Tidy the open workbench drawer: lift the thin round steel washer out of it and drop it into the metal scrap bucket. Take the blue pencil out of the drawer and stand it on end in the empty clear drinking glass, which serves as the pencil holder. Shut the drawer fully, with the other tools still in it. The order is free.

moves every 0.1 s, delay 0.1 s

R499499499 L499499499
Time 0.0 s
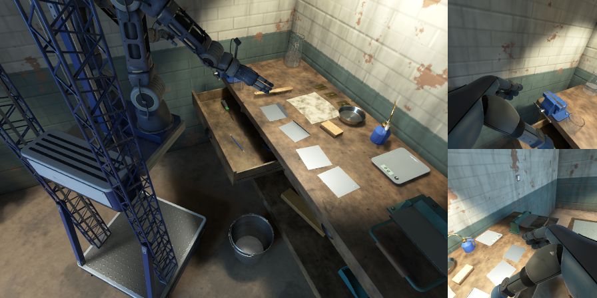C546 R542635472570558543552501415081t513490603i518589604m503590605r489590602e432559473 L442644583581556520523501403081t513510603i518411604m503411605r489410602e374560507

R498499499501499502500
R496499499503499506500
R495500498504499508500
R495500499504498508500
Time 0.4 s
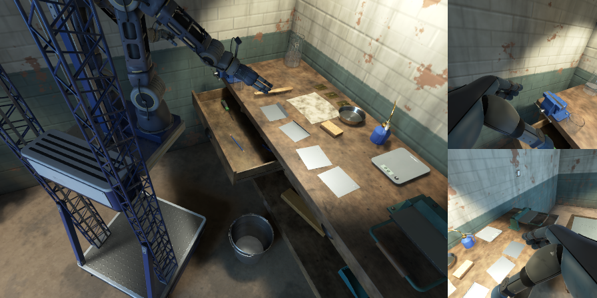C546 R541635472566560545553506415081t513490603i518589604m503590605r489590602e430559473 L442644583581556520523501403081t513510603i518411604m503411605r489410602e374560507

R494499499504497508500
R494499499504498509500
R495499499504498509500
R495499499504498509500
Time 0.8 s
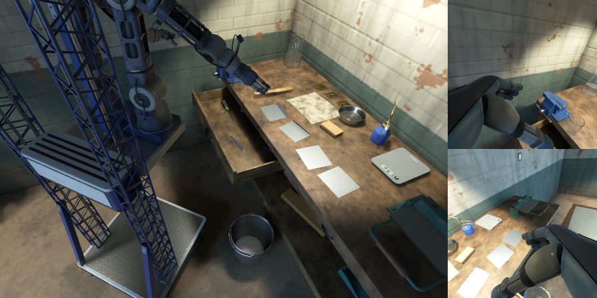C546 R539636473557565551554517418081t513490603i518589604m503590605r489590602e428559475 L442644583581556520523501403081t513510603i518411604m503411605r489410602e374560507

R495500499504498509500
R495500499504498509500
R493500499505497511500
R491500499507496514500e505500493
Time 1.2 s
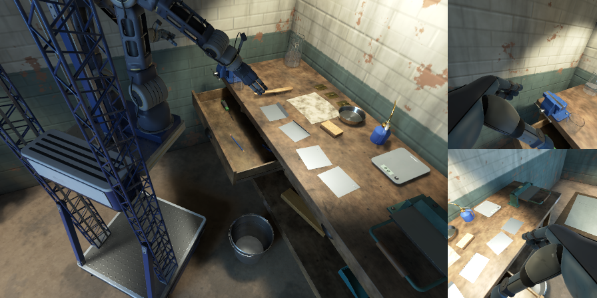C546 R536636473546569556553530421081t513490603i518589604m503590605r489590602e429560480 L442644583581556520523501403081t513510603i518411604m503411605r489410602e374560507

R490501498508496516500e507499487
R491501499508496517500e510499486
R491501499508496517500
R491501499507496516500
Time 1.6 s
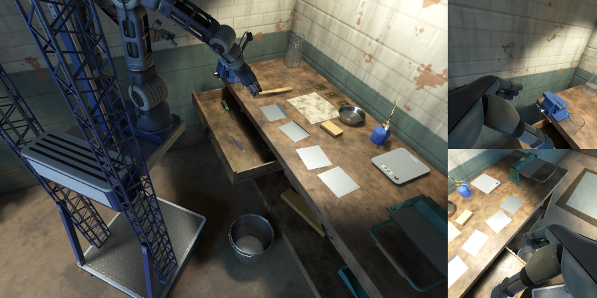C546 R532637474526570566548550428081t513490603i518589604m503590605r489590602e432559476 L442644583581556520523501403081t513510603i518411604m503411605r489410602e374560507

R492500498506497513500
R494500499504498509500
R497500499503498505500
hold
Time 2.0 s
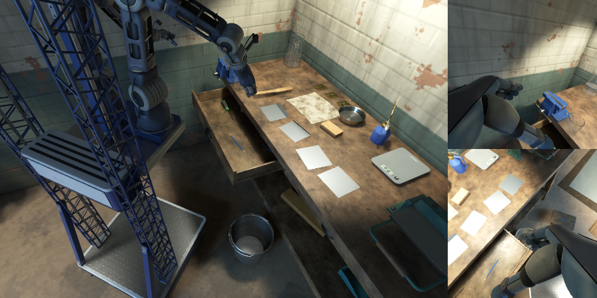C546 R529637474512569572542562434081t513490603i518589604m503590605r489590602e436560472 L442644583581556520523501403081t513510603i518411604m503411605r489410602e374560507

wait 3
R499499499
hold
hold
R495503509
R490508521
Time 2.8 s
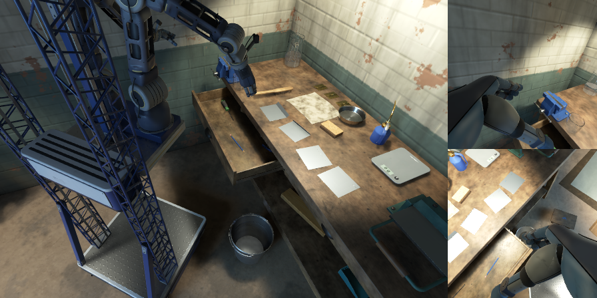C546 R529637474510568573541564435081t513490603i518589604m503590605r489590602e437560472 L442644583581556520523501403081t513510603i518411604m503411605r489410602e374560507

R486512534
R484515542
R482517547
R481518548
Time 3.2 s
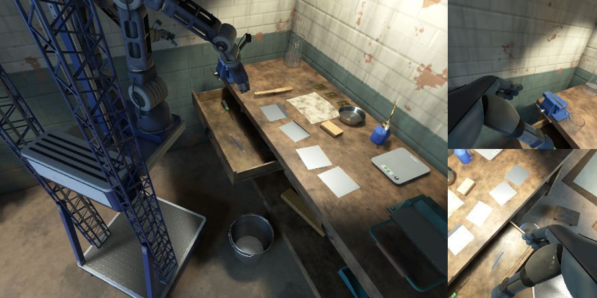C546 R524642487510568573541564435081t513490603i518589604m503590605r489590602e433560476 L442644583581556520523501403081t513510603i518411604m503411605r489410602e374560507

R482517546
R484515542
R487512533
R490508523
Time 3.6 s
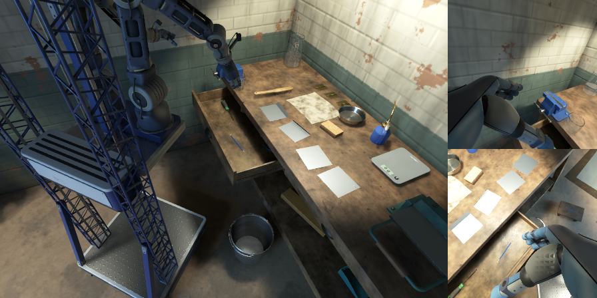C546 R516650509510568573541564435081t513490603i518589604m503590605r489590602e430560479 L442644583581556520523501403081t513510603i518411604m503411605r489410602e374560507

R495504511
hold
R499499499
hold
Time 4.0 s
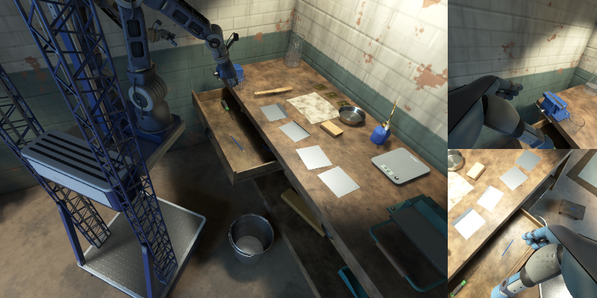C546 R514652513510568573541564435081t513490603i518589604m503590605r489590602e430560479 L442644583581556520523501403081t513510603i518411604m503411605r489410602e374560507

hold
R500502498e500503502 L500502499
R500506499e500508502 L500506499e500507500
R499511499e499513501 L499512499e500513500
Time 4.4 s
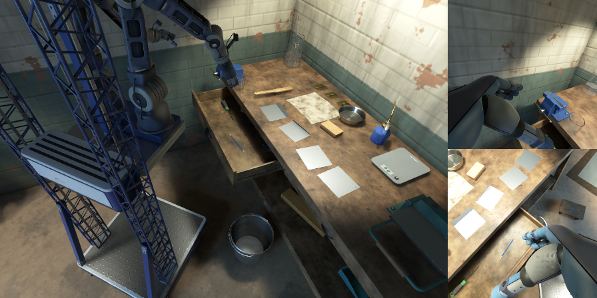C546 R514652513510568573541564435081t513490603i518589604m503590605r489590602e430560479 L442645583581556520523501403081t513510603i518411604m503411605r489410602e374560507

R499516499e499518501 L499516499e499518499
R499521499e501521500 L499521499e500521500
R500525499e503522499 L499524498e503522503
R499526499e505521498 L499525498e504521504
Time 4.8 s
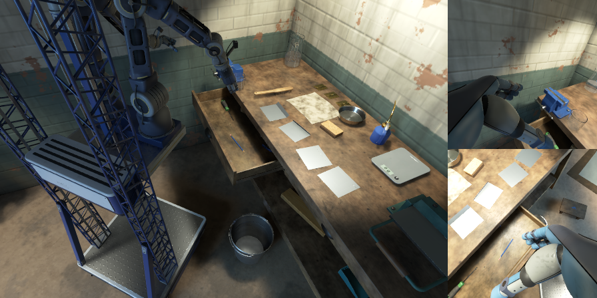C546 R514660513510568573541564435081t513490603i518589604m503590605r489590602e430567479 L442652583581556520523501403081t513510603i518411604m503411605r489410602e374567508

R499523498e502520498 L500523499e503521503
R499520499e500521500 L499520500e501521501
R499520499e500521500 L499520499e500521500
R500519499e499521500 L499519499e499521499
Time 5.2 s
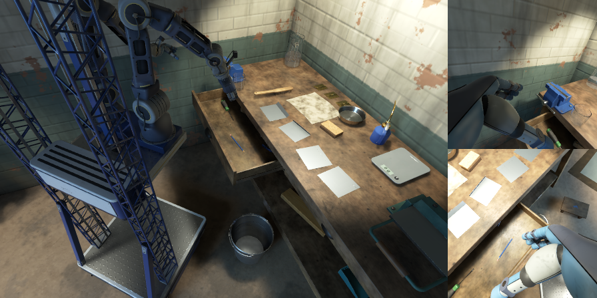C546 R514671513510568573541564435081t513490603i518589604m503590605r489590602e431576479 L442664583581556520523501403081t513510603i518411604m503411605r489410602e375576509

R500519499e500521500 L499520499e499521499
R499520499e500521500 L500520499e500521500
R499520499e500521500 L500520499e500521500
R499520499e500521500 L499520499e500521500
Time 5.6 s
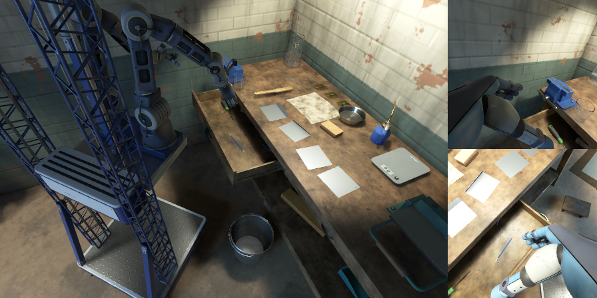C546 R514679513510568573541564435081t513490603i518589604m503590605r489590602e431585479 L442672583581556520523501403081t513510603i518411604m503411605r489410602e375585509

R499519499e499521501 L499519499e499521499
R499520499e499521501 L499519499e499521499
R500520499e500521500 L499520499e500521499
R500520499e500521500 L499520499e500521500
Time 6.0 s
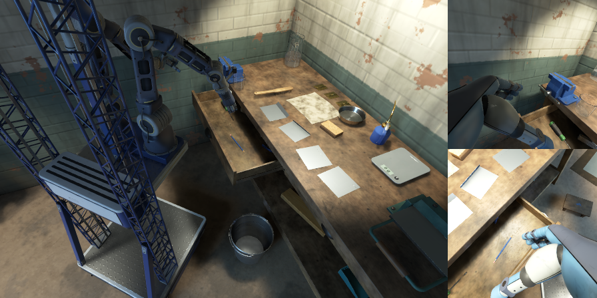C546 R514688513510568573541564435081t513490603i518589604m503590605r489590602e431594479 L442680583581556520523501403081t513510603i518411604m503411605r489410602e375594509

R499520499e500521500 L500520498e500521500
R499520499e500521500 L499520499e500521500
R499520499e500521500 L500520499e500521500
R500520499e500521500 L500520499e500521500
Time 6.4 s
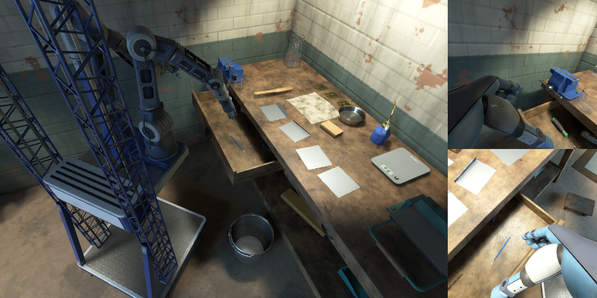C546 R514697513510568573541564435081t513490603i518589604m503590605r489590602e431603479 L442689582581556520523501403081t513510603i518411604m503411605r489410602e375603509

R499520499e500521500 L499520499e499521500
R499517499e498521501 L499517499e498521498
R499513499e495521503 L499513499e495520495
R500508499e496514502 L500507499e496513496
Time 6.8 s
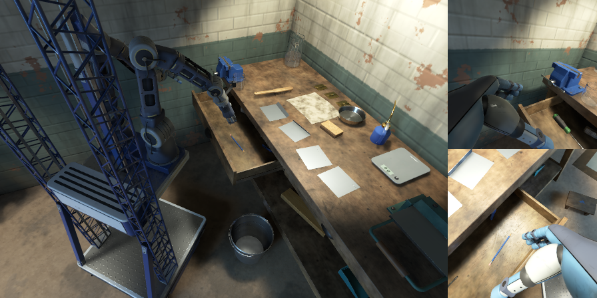C546 R514706513510568573541564435081t513490603i518589604m503590605r489590602e431612479 L442699582581556520523501403081t513510603i518411604m503411605r489410602e375612508

L499502499
hold
hold
hold
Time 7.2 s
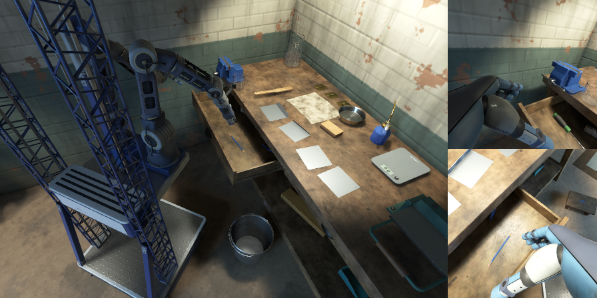C546 R514707513510568573541564435081t513490603i518589604m503590605r489590602e430615480 L442700582581556520523501403081t513510603i518411604m503411605r489410602e374616507

hold
R498503503498498499500
R496508507495495497500
R494513511493491495500
R493516513492489493500
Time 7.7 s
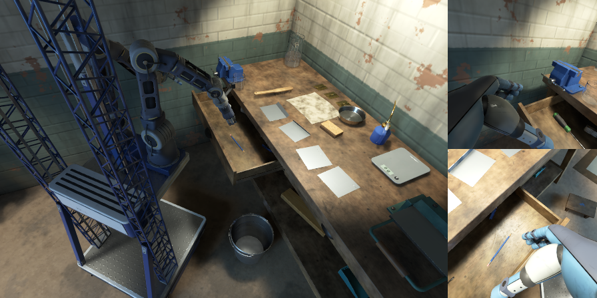C546 R513709514509569572543562435081t513490603i518589604m503590605r489590602e431615479 L442700582581556520523501403081t513510603i518411604m503411605r489410602e374616507

R493516514492489493500
R493515512492490493500
R493514511493490494500
R494513511493490495500
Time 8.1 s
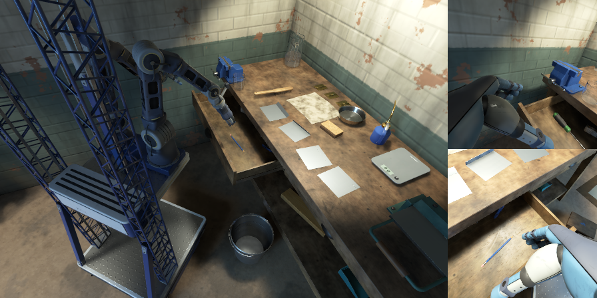C546 R510716520506577563561548436081t513490603i518589604m503590605r489590602e435616478 L442700582581556520523501403081t513510603i518411604m503411605r489410602e374616507

R494512511494491495500
R494513511493491494500
R493515512492489493500
R493517514491487492500
